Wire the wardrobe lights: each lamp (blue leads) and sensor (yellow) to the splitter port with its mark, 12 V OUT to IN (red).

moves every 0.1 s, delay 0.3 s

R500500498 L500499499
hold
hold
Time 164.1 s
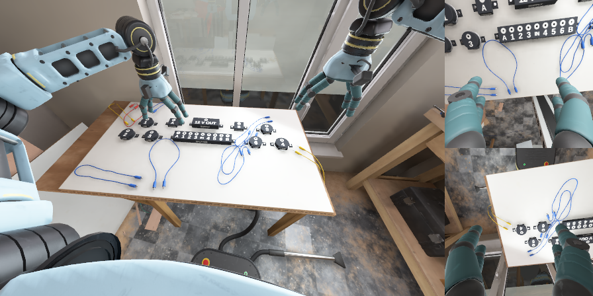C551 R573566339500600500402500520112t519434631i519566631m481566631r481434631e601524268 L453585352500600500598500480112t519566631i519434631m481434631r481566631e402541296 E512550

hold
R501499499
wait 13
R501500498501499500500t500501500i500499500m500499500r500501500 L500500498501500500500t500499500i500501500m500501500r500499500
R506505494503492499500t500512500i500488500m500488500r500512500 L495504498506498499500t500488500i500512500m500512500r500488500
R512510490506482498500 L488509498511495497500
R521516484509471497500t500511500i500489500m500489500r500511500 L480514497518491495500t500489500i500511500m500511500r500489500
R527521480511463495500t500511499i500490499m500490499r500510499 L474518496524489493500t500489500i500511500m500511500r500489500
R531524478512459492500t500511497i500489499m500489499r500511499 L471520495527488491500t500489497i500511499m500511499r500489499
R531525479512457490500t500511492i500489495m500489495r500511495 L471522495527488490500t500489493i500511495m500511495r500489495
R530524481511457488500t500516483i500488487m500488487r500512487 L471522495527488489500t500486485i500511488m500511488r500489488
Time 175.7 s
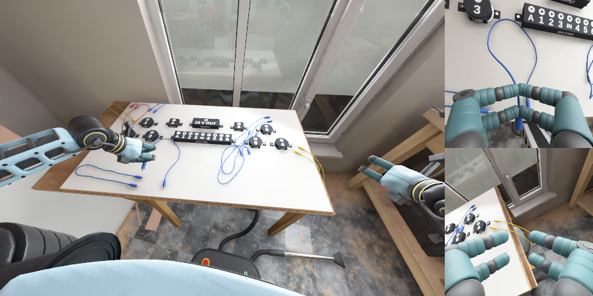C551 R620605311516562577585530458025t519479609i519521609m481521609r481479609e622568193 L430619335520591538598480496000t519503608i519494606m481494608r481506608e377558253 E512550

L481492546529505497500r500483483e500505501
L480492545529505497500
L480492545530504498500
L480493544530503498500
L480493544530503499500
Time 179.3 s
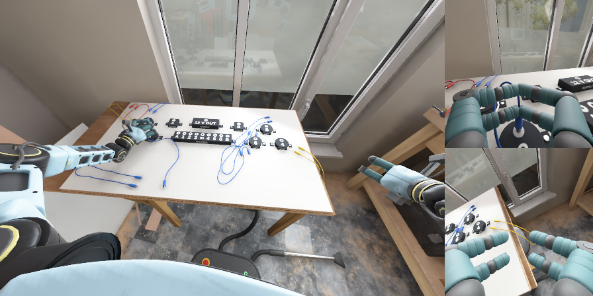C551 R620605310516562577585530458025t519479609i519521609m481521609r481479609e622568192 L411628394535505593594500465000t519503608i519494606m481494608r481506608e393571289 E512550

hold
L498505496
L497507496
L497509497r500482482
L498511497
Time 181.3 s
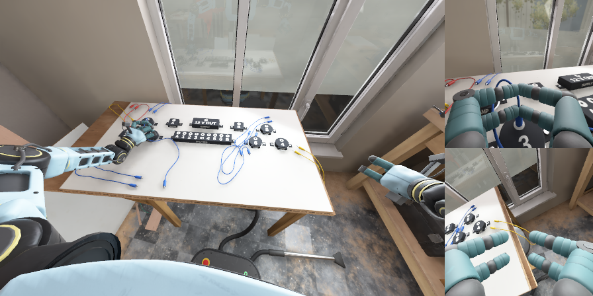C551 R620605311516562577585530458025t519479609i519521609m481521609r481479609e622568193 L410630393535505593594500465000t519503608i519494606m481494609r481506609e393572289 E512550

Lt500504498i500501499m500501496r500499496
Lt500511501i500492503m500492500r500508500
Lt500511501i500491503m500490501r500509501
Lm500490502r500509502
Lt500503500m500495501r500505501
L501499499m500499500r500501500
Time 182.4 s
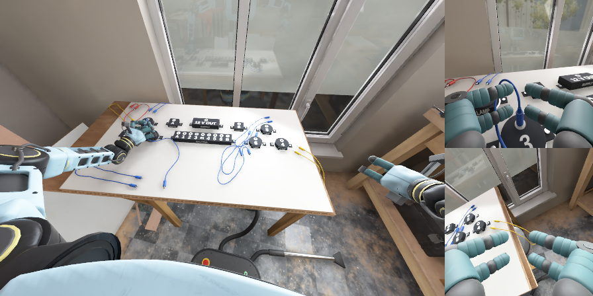C551 R620605310516562577585530458025t519479609i519521609m481521609r481479609e622568192 L410630392535505593594500465016t519516609i519484609m481484609r481517609e393571288 E512550

L490493474
L491492475
L494494483
hold
hold
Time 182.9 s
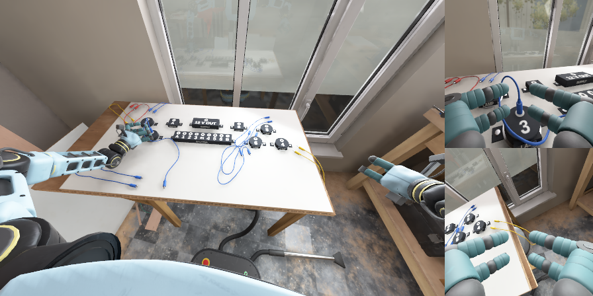C551 R620605310516562577585530458025t519479609i519521609m481521609r481479609e622568192 L407628385535505594594500465025t519521609i519479609m481479609r481521609e388568282 E512550

L500499499
hold
hold
L500488499
L500475499
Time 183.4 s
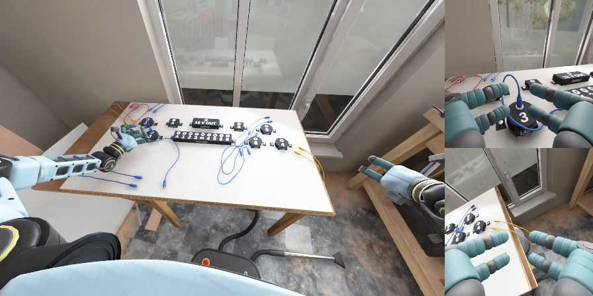C551 R620605310516562577585530458025t519479609i519521609m481521609r481479609e622568192 L406627381535505593594500465025t519521609i519479609m481479609r481521609e386567278 E512550

L500458499
L500448499
L500441499
L500439499
L500438499
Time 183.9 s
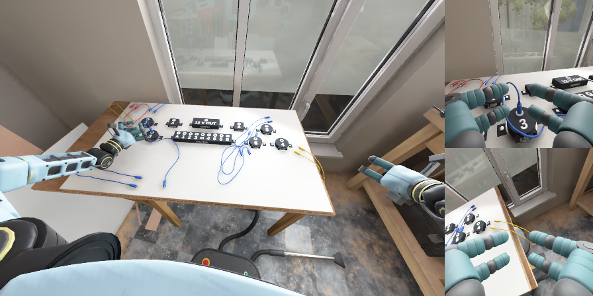C551 R620605310516562577585530458025t519479609i519521609m481521609r481479609e622568192 L406619381535506594594500465025t519521609i519479609m481479609r481521609e384564274 E512550

L500440499
L500450499
L500463499
L500479499e500500493
L499490499e500502496
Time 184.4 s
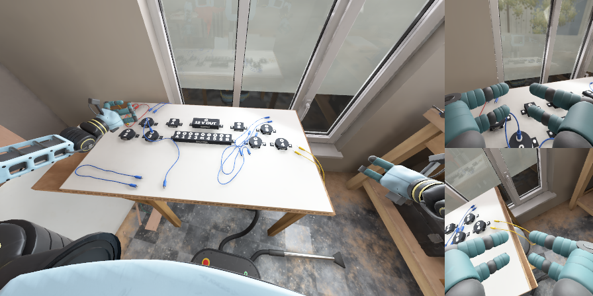C551 R620605310516562577585530458025t519479609i519521609m481521609r481479609e622568193 L406591381535506593594500465026t519521609i519479609m481479609r481521609e378558259 E512550

hold
hold
hold
hold
L502498499500500498500
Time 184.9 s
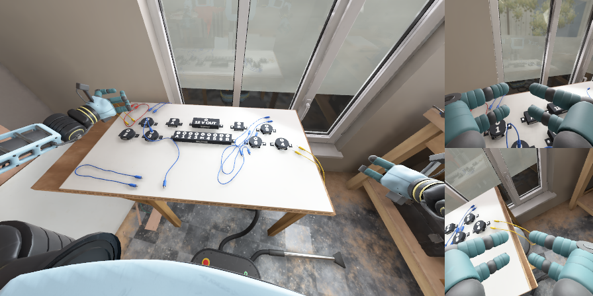C551 R620604311516562577585530458025t519479609i519521609m481521609r481479609e622568193 L406583381535505593594500465026t519521609i519479609m481479609r481521609e378558257 E512550

L503494499500500493500
L506488500499501485500
L509481501499501476500
L511474502498502466500
L511467503497502457500
L510461503497503448500
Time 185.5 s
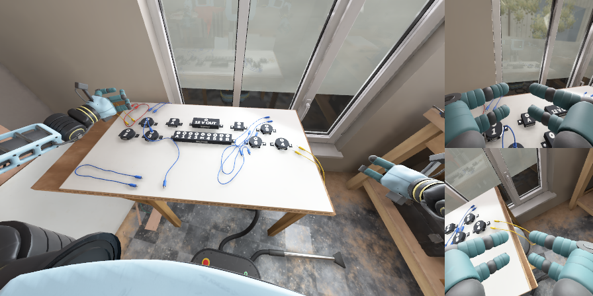C551 R620604311516562577585530458025t519479609i519521609m481521609r481479609e622568193 L407581381536503593593492464026t519521609i519479609m481479609r481521609e378558257 E512550

L508456503497505440500
L504452503496507433500
L498451503496508426500
L491451503496510419500
L485455503497511414500
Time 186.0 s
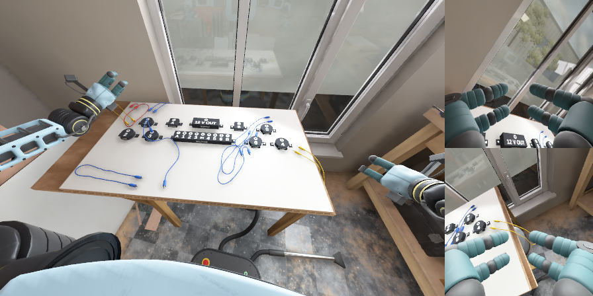C551 R620604310516562577585530458025t519479609i519521609m481521609r481479609e622568192 L412564383534479592557427462026t519521609i519479609m481479609r481521609e379558260 E512550

L479462503499512409500
L474473503500512406500
L471486503502512403500
L472501503503510401500
L476516501503506400500
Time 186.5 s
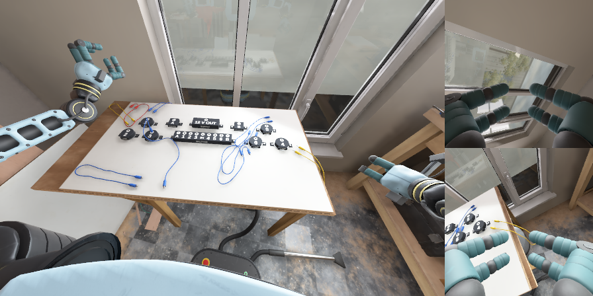C551 R620604310516562577585530458025t519479609i519521609m481521609r481479609e622568192 L405544385503457590439428467026t519521609i519479609m481479609r481521609e380557264 E512550

L484529499503502401500
L495541495502497403500e504495512
L507550489500491406500e505495513
L519556482496486411500e505495512
L531558474492481417500
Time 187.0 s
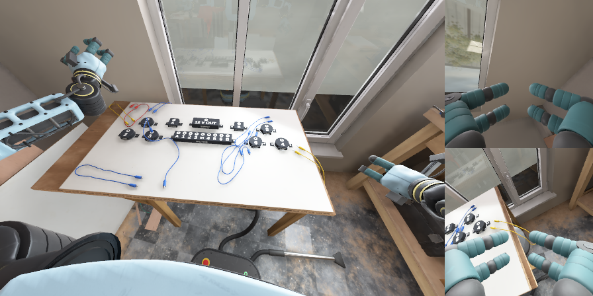C551 R620604310516562577585530458025t519479609i519521609m481521609r481479609e622568192 L394547386463478590416549478026t519521609i519479609m481479609r481521609e381557268 E512550

Re501500500 L540556466488476424500e505491511
Re501500500 L548551458484473431500e505489510
L551543451481471440500e505489509
L552535445477470449500e505490509
L550527441474471457500
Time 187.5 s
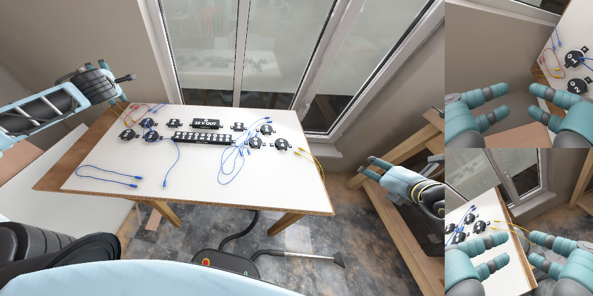C551 R620605310516562577585530458025t519479609i519521609m481521609r481479609e622568192 L405576376459550576545584470026t519521609i519479609m481479609r481521609e383554273 E512550

L546518440473473465500
L541511442473476473500
L536505446475478479500
L530501451477481485500
L524498458479485489500
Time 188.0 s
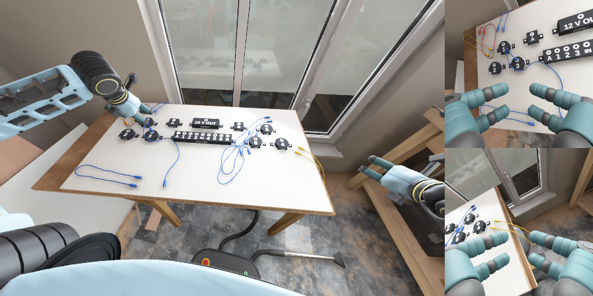C551 R620605310516562577585530458025t519479609i519521609m481521609r481479609e622568192 L426589353482589542595527484026t519521609i519479609m481479609r481521609e384551275 E512550

L517496465483488492500
L512496474487491495500e502493502
L507497483491495497500
L503498491
L501500496498499499500
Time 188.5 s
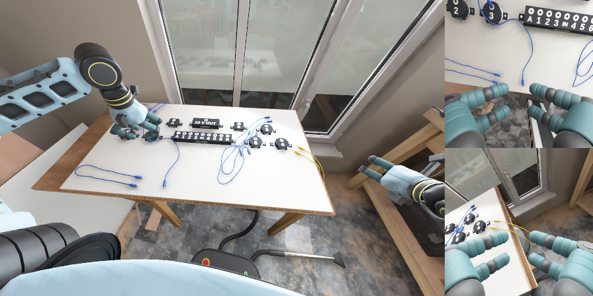C551 R620605310516562577585530458025t519479609i519521609m481521609r481479609e622568192 L440590332497600508600502507026t519521609i519479609m481479609r481521609e385550277 E512550

L500500499
hold
hold
L499523499t500498500i500502500m500502500r500497500
L499547499t500495500i500505500m500505500r500495500
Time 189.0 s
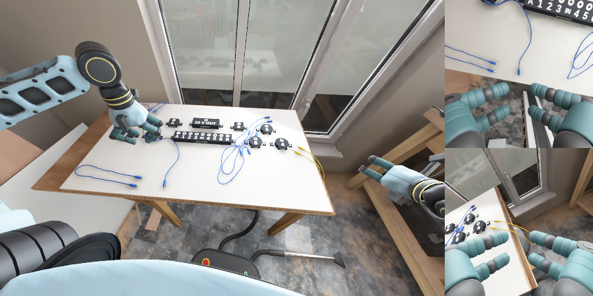C551 R620605310516562577585530458025t519479609i519521609m481521609r481479609e622568192 L442590327500600500599500512026t519521609i519479609m481479609r481521609e385548277 E512550

L499564499t500495500r500495500
L499567499t500496498i500506497m500506497r500494497
L499568499t500499500i500501500m500501500r500499500
L500568498i500501500m500501500
L500568498t500500501r500501501
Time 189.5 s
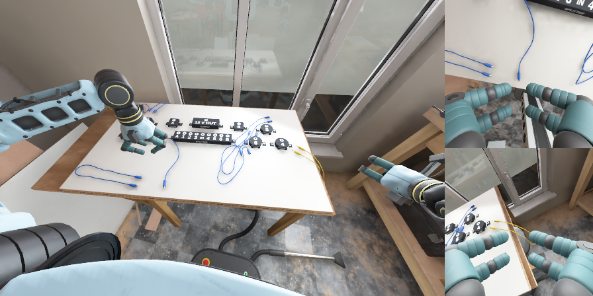C551 R620605310516562577585530458025t519479609i519521609m481521609r481479609e622568192 L442609328500600500599500512016t519516609i519484609m481484609r481516609e385552277 E512550

L500563498m500500501e505508512
L499544498e504505509
Le502501504
hold
hold
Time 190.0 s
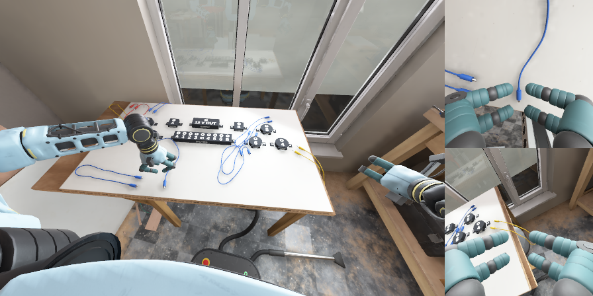C551 R620605310516562577585530458025t519479609i519521609m481521609r481479609e622568192 L442636327500600499599501512015t519516609i519485609m481485609r481516609e386556280 E512550

hold
hold
hold
hold
L500506499t500498499i500502499m500502499r500498499
L500512499t500494496i500509495m500509494r500491495
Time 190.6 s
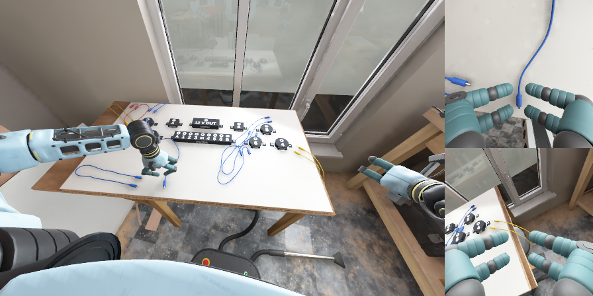C551 R620605310516562577585530458025t519479609i519521609m481521609r481479609e622568192 L442639327500600500599500512015t519516609i519485609m481484609r481516609e387557281 E512550

L500517499t500498499i500503499m500504498r500497499
L500518499t500494496i500509494m500510494r500490494
L500517499t500500501i500501501m500501501r500499501
L500515499t500495497i500507496m500507496r500493496
L500512499t500501502i500499502m500499502r500500502
L500510499t500501503i500496504m500496504r500504504
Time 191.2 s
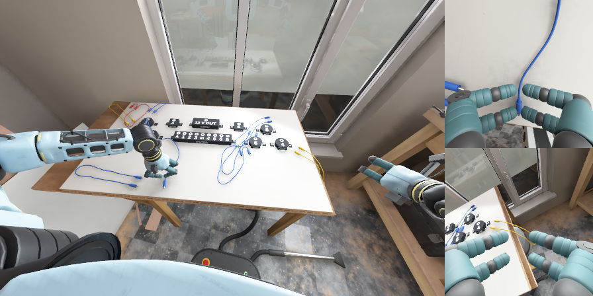C551 R620605310516562577585530458025t519479609i519521609m481521609r481479609e622568192 L442645327500600500599500512002t519510606i519492605m481492605r481508605e388558284 E512550

L499509499500499500500
L499508499
Lt500502502m500498502e500504500
Lt500497502i500504501m500504501r500496501
hold
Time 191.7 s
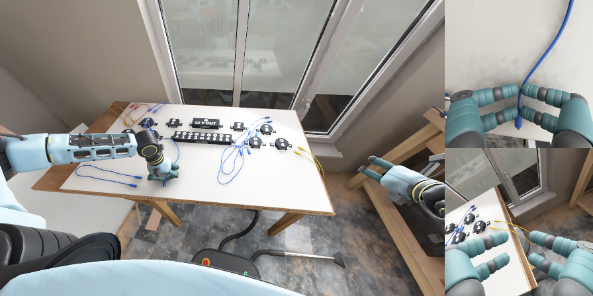C551 R620605310516562577585530458025t519479609i519521609m481521609r481479609e622568193 L442650327500600500599500513003t519510607i519490608m481490608r481510609e389559285 E512550

Lt500502502i500504501m500499501r500496501
Li500505500r500502500
Li500505500r500502500
Li500505500
Li500504501
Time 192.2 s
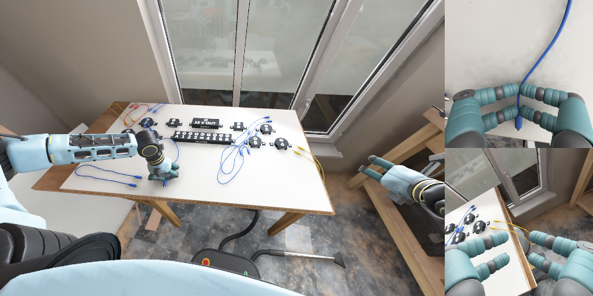C551 R620605311516562577585530458025t519479609i519521609m481521609r481479609e622568193 L442649328500600501599500513000t519508607i519493609m481491609r481508609e388559285 E512550

Lt500497499i500506495m500507496r500493496
Lt500492495i500512488m500514489r500486489
L499503499t500488491i500516482m500518483r500482483
L498500499m500517485r500483485
L498499499t500491495i500514487m500514489r500487490
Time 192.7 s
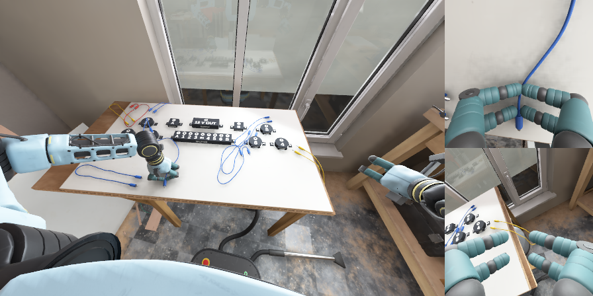C551 R620605311516562577585530458025t519479609i519521609m481521609r481479609e622568193 L442649328500600501599500513000t519510607i519498608m481491608r481509608e388559285 E512550

L498497499t500493496i500512489m500511491r500490492
L498494499t500495498i500510492m500509494r500492495
L499491499t500495498i500508493m500507495r500493496
L500486499t500497499i500506495m500505497r500495497
L500481499t500497499r500495497
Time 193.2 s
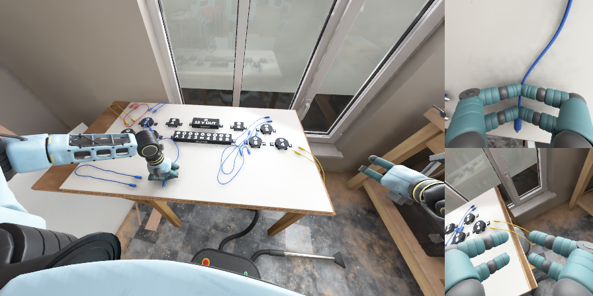C551 R620605310516562577585530458025t519479609i519521609m481521609r481479609e622568192 L442649327500600500599500513000t519508606i519498608m481494607r481506606e389559285 E512550

L500477499
L500477499i500506495
L500484499t500498500i500503498m500502499r500498499
hold
Li500504497
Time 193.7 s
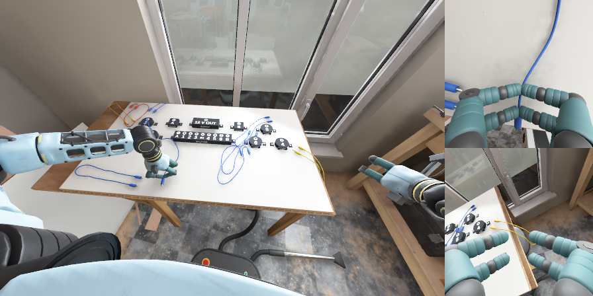C551 R620605310516562577585530458025t519479609i519521609m481521609r481479609e622568192 L442643327500600500599500513000t519508607i519497608m481494607r481506607e387558282 E512550

Lt500497499i500505496m500503498r500497498
Lt500497498i500506495m500504497r500496497
Lt500496498i500507495r500495497
Li500507495m500505497
Lt500496497i500508493m500506496r500494496
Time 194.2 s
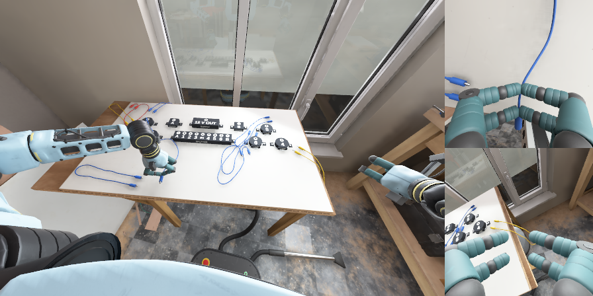C551 R620605310516562577585530458025t519479609i519521609m481521609r481479609e622568192 L442639327500600500599500513000t519508608i519497609m481494607r481506608e387557281 E512550

Lt500495497r500493496
Li500509492m500507495r500493495
Lt500495497r500492495
Lt500494497i500510492m500508494r500492494
L500497500t500494496i500511491m500509493r500491493
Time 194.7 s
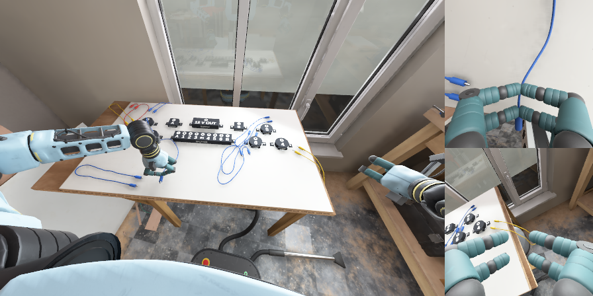C551 R620605310516562577585530458025t519479609i519521609m481521609r481479609e622568192 L442639327500600500599500513000t519508608i519497609m481494608r481506608e387557281 E512550

L501485503500501500500
L502480504t500493495i500512490m500510492r500490492
L501484503i500512489
Li500513489m500511491r500489491
Li500513488
Lt500492494i500514487m500512490r500488490
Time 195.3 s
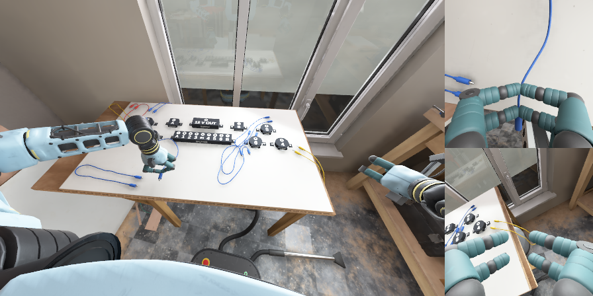C551 R620605310516562577585530458025t519479609i519521609m481521609r481479609e622568192 L442634328500600500599500512000t519507608i519497609m481494608r481505608e386557281 E512550

Lm500513489r500488489
L501492502r500487489
L503479506500501500500t500491493i500515485m500514488r500487488
L508468516r500486488
L513462528500502500500i500516484m500514487r500486487
L518466538505503500500t500490493m500515487
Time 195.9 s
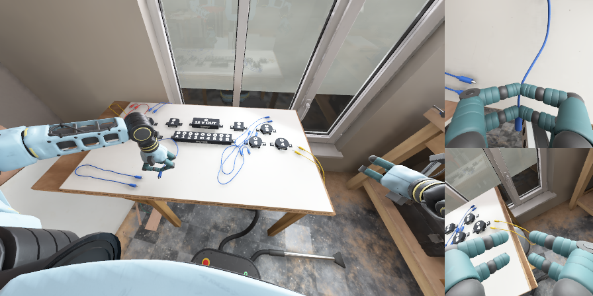C551 R620605310516562577585530458025t519479609i519521609m481521609r481479609e622568192 L443631329500600500599500512000t519507607i519498609m481494608r481505608e387556281 E512550

L521476543513503501500i500517483m500515486r500485486
L520486541521502501500t500490492m500516485r500485485
L517491535527501502500i500518482r500484485e507496508
L515492529530501502500t500489491i500518481m500516484r500484484e503497503
L513493526531501502500m500517484
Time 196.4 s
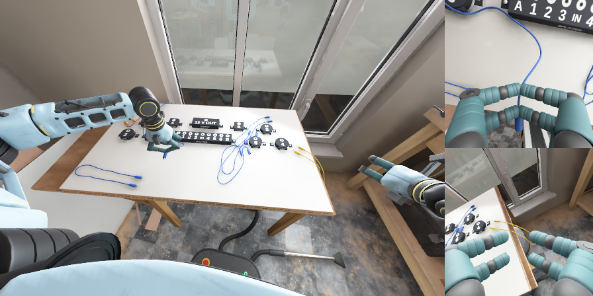C551 R620605310516562577585530458025t519479609i519521609m481521609r481479609e622568192 L450618346499599512600500508000t519507607i519498609m481494608r481505608e393552290 E512550

L514493526531502501500i500518480m500517483r500483483
L515493525531502501500e501510503
Re500500501 L516493524530502501500e502530503
L514493522529502501500e502549499
L512494522528501501500e504559496
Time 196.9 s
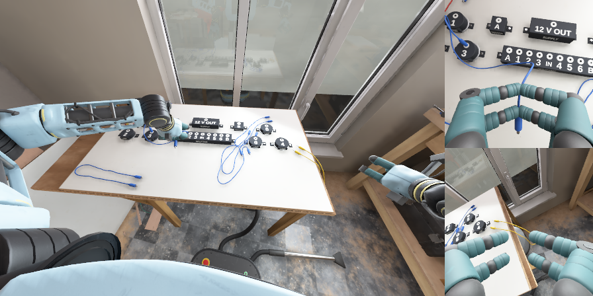C551 R620604310516562577585530458025t519479609i519521609m481521609r481479609e622568192 L456615359496586550600500507000t519507607i519498609m481494608r481505608e394552291 E512550

L510494522530500501500e507559493
L511494523531500501500e512560491
L512494523532500501500e516560488
L512494523532500501500e521560485
L513495522532500501500e528562481
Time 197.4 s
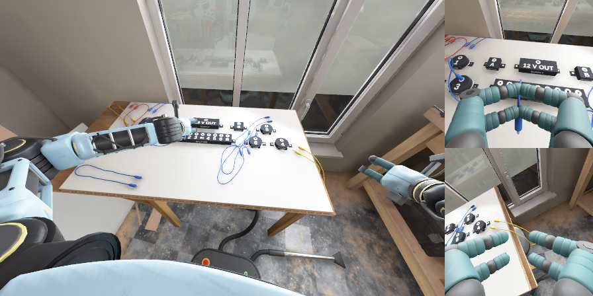C551 R620605310516562577585530458025t519479609i519521609m481521609r481479609e622568192 L462611370496558582600500505000t519507607i519498609m481494608r481505608e396571292 E512550

L511503522530499501500e536565474
L509521524525499501500e549569465
L504536523517499502500e557565460
L501542517509500502500e553550463
L499535509e540532473
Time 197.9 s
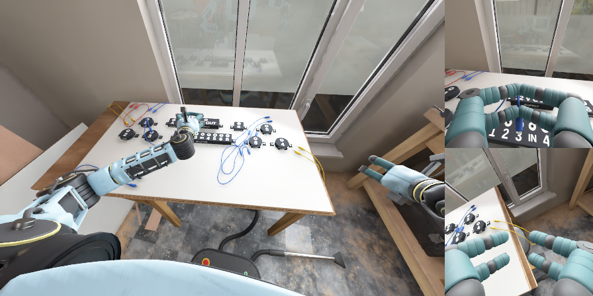C551 R620605310516562577585530458025t519479609i519521609m481521609r481479609e622568192 L468609382495517598600499505000t519507607i519498609m481494608r481505608e406597285 E512550

L499521503e523516485
hold
hold
hold
L498503502e506502498
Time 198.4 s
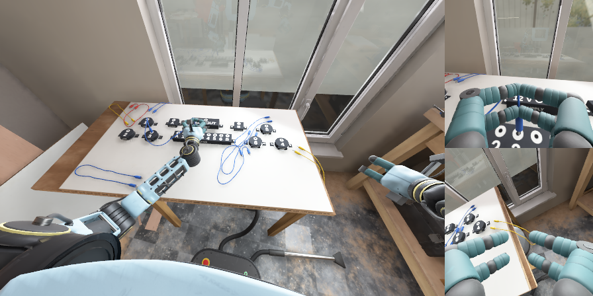C551 R620605310516562577585530458025t519479609i519521609m481521609r481479609e622568192 L468623389494506600600500506000t519507607i519498609m481494608r481505608e426617272 E512550

L497507504e511505496
L497509504e513505495
L498508502e512505495
L498506502e510504496
L499505501e509503497
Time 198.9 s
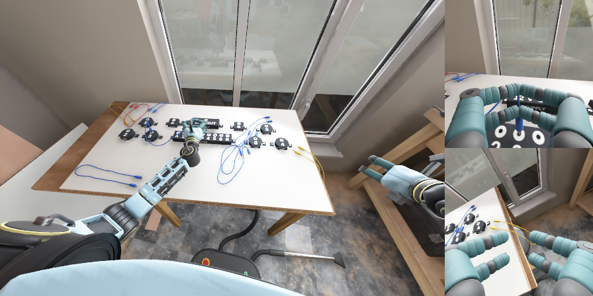C551 R620605310516562577585530458025t519479609i519521609m481521609r481479609e622568192 L468625390495505600600500505000t519507607i519498609m481494608r481505608e429618271 E512550

L499505501e509503497
L499505500e510503496
L499504498e509504494
L500503496e508504492
L500503494e507504491
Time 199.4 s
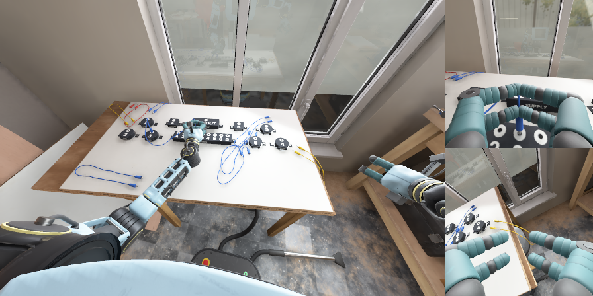C551 R620605310516562577585530458025t519479609i519521609m481521609r481479609e622568193 L468627391495505600600500505000t519507607i519498609m481494608r481505608e433620270 E512550

L500503493e507504490
L499503492e507505489
L499504491r500483482e506504489
Le504503492
hold
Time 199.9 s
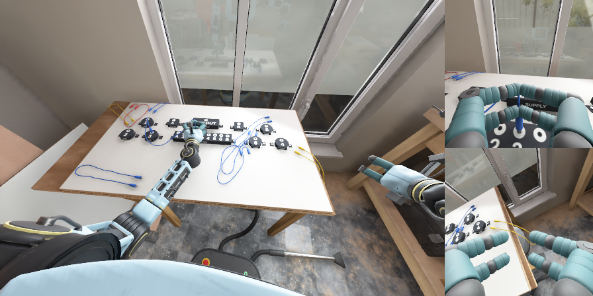C551 R620605311516562577585530458025t519479609i519521609m481521609r481479609e622568193 L468627390495505600600500505000t519507607i519498609m481494608r481505609e437622267 E512550

hold
L500503496
L501503495e506502494
L501504496e509503493
L500506496e511503493
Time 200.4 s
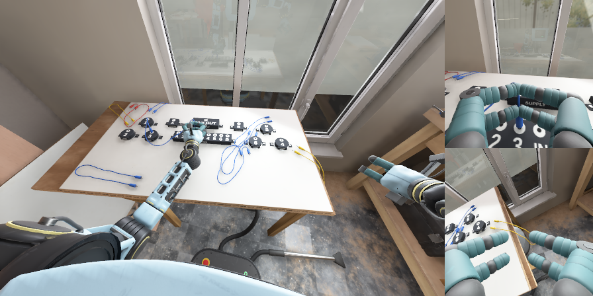C551 R620605310516562577585530458025t519479609i519521609m481521609r481479609e622568193 L468627389494504600600500506000t519507607i519498609m481494608r481505609e438622265 E512550

L499508497e510502494
L499511498i500519480m500518482e510502494
L499513498e511502495
L499513499e510502495
L499512499
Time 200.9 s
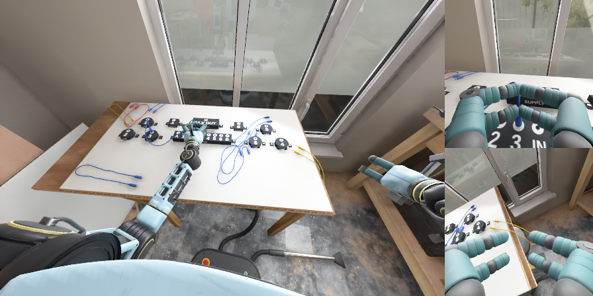C551 R620605311516562577585530458025t519479609i519521609m481521609r481479609e622568193 L468628389495505600600500505000t519507607i519498609m481494609r481506609e442623263 E512550

L499512499
hold
hold
L499505499e506501495
L499500499i500518481m500518482e510501493
L499499499t500493494i500512487m500513487r500488487e510501494
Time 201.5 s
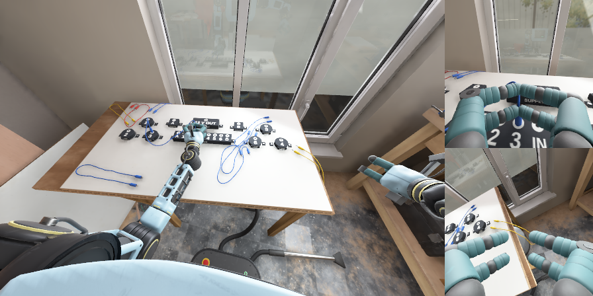C551 R620605311516562577585530458025t519479609i519521609m481521609r481479609e622568194 L468628389495504600600500505000t519507607i519498609m481494609r481506609e444623263 E512550

Lt500501500i500499496m500501496r500499496
Lt500507502i500489500m500492500r500508500
Lt500508502i500488500m500491500r500510500
Lt500506502m500491502r500510502
Lm500496501r500505501
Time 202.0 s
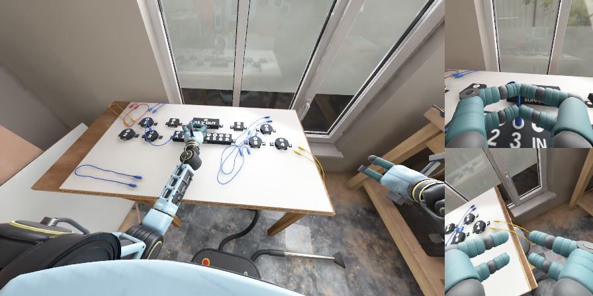C551 R620605311516562577585530458025t519479609i519521609m481521609r481479609e622568192 L468628388495505600600500505000t519508607i519496608m481493608r481506608e447624260 E512550

hold
L499499499t500503500i500496500m500497500r500503500
L499498495
L499498491t500506500i500494500m500495500r500505500e505502490
L499497483i500496500m500496500e510503481
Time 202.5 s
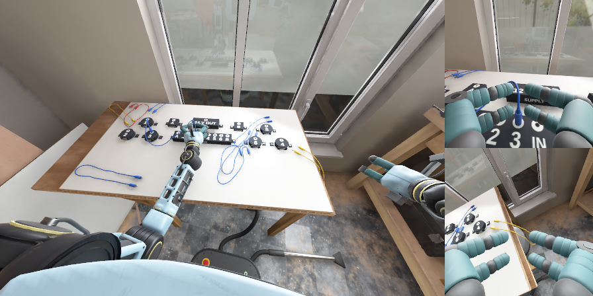C551 R620605310516562577585530458025t519479609i519521609m481521609r481479609e622568192 L468628388495505600600500505013t519515609i519485609m481485609r481515609e447624260 E512550

L500495476e512503474
L500492473
L500491474
L499493483
hold
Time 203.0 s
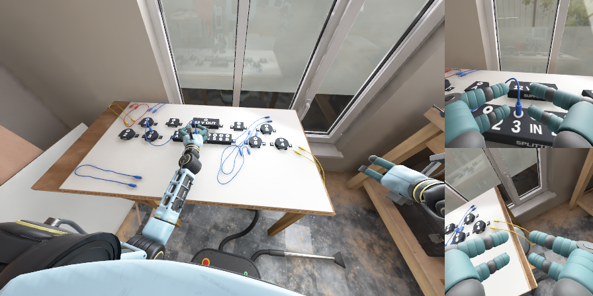C551 R620605310516562577585530458025t519479609i519521609m481521609r481479609e622568192 L469626380495506600600500505026t519521609i519479609m481479609r481521609e450625252 E512550

L499499498
L499500499
hold
L499498499500500501500
L500494499498500508500
